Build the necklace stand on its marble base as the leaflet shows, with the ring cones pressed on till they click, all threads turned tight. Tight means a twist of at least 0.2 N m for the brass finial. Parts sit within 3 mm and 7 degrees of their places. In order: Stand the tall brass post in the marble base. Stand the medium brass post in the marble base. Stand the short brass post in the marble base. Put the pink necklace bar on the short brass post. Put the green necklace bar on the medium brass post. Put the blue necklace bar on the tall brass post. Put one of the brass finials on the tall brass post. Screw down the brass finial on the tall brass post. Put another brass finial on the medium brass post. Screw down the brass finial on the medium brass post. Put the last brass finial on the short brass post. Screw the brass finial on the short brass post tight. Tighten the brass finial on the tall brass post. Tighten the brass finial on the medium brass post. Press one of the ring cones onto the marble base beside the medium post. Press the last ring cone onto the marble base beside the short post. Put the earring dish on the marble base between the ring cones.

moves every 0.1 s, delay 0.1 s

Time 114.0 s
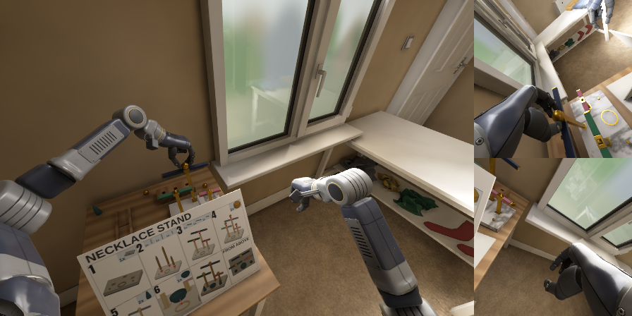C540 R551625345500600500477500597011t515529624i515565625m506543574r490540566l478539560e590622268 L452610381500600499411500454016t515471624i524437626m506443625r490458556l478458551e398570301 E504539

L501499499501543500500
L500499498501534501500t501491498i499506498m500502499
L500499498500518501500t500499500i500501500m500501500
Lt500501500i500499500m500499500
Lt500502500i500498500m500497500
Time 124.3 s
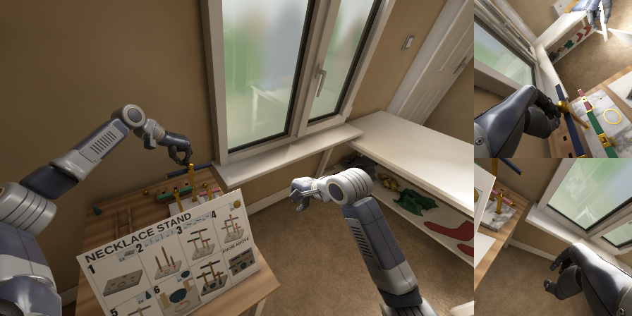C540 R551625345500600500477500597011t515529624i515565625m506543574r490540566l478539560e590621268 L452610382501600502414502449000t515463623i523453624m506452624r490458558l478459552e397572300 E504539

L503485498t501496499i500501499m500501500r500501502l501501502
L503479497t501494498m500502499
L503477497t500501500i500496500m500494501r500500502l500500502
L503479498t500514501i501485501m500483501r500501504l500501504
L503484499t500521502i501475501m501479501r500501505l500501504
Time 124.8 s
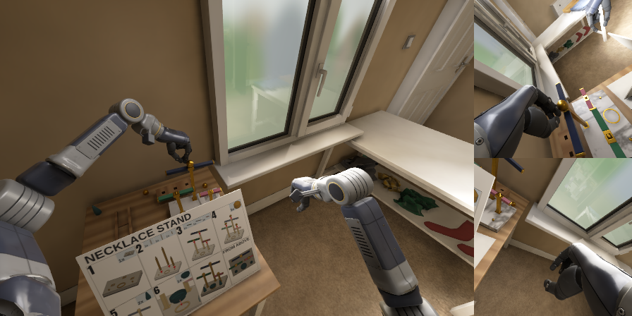C540 R551625345500600500477500597011t515529624i515565625m506543574r490540566l478539560e590621267 L452606381500600501414500449000t515461622i524449625m506452624r490459560l479460554e398569300 E504539

L502487499i500483500m500480501r500501504
L500497498i499488499l500500502
Li499496499
Li500498500
hold
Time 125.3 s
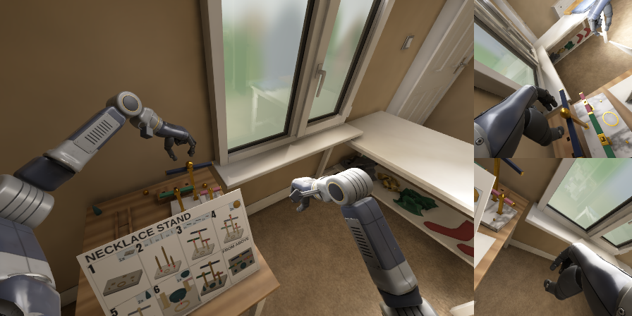C540 R551625345500600500477500597011t515529624i515565625m506543574r490540566l478539560e589621268 L452601382501600502414501449041t515481624i524424625m506425626r490460566l478461560e398568301 E504539

Li500501500
hold
hold
hold
hold
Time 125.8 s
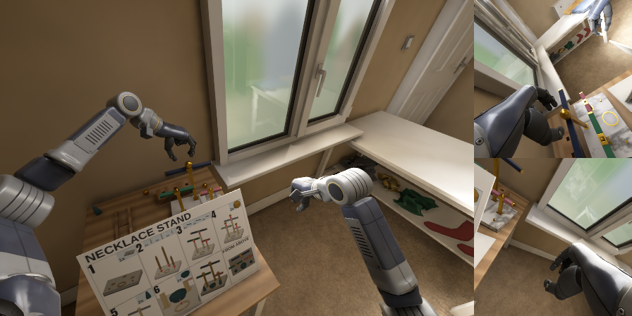C540 R551625345500600500477500597011t515529624i515565625m506543574r490540566l478539560e589621268 L452601382501600501414501449042t515482624i524425626m506425626r490460566l478461560e398568301 E504539

hold
hold
hold
hold
hold
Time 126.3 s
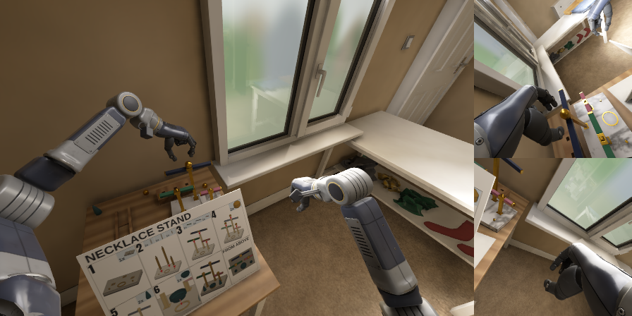C540 R551625345500600500477500597011t515529624i515565625m506543574r490540566l478539560e590621268 L452601382501600501414501449042t515482624i524425626m506425626r490460566l478461560e398568301 E504539

hold
hold
hold
hold
hold
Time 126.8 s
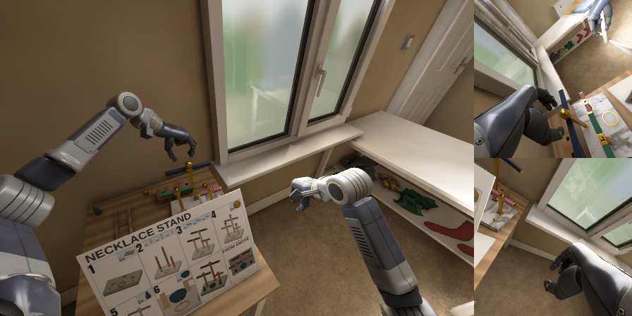C540 R551625345500600500477500597011t515529624i515565625m506543574r490540566l478539560e590621268 L452601382501600501414501449042t515482624i524425626m506425626r490460566l478461560e398568301 E504539

L506507497499500501500
L511516495e503504503
L509520496499500500500e502507501
L504519497
L501511498
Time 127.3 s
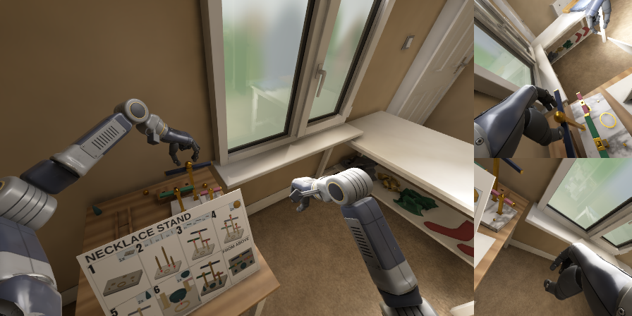C540 R551625345500600500477500597011t515529624i515565625m506543574r490540566l478539560e589621268 L455607381500600500414500449042t515482624i524425626m506425626r490460566l478461560e398570301 E504539

hold
L500499499
Lt500496500i500505500m500505500
Lt500495500m500506500
Lt500495500i500506500m500506500
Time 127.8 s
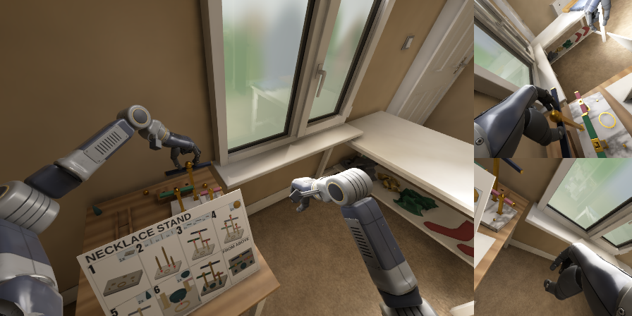C540 R551625345500600500477500597011t515529624i515565625m506543574r490540566l478539560e589622268 L455611380500600500414500449040t515481624i524426626m506426626r490460566l478461560e398572301 E504539

Lt500496500i500506500m500506500
Lt499496500i500506500m500506500
Lt499496500i500506500m500506500
Lt500495500i500506500m500506500
Lt500495500i500506500m500501500
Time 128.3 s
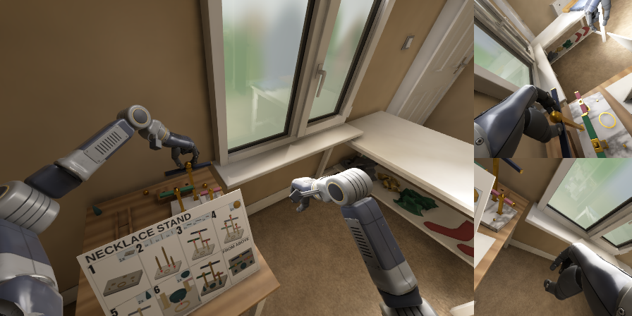C540 R551625345500600500477500597011t515529624i515565625m506543574r490540566l478539560e589622268 L455611380500600500414500449023t515474625i524436626m506436626r490460566l478461560e398572301 E504539

Lt500499500i500502500m500502499
Lt501492498i499503499m500505498l501500499
Lt501487496i499506497m500508497r500500497l501500497
Lt501487496
Lt501486496i499507498m500508497r500500497l501500497
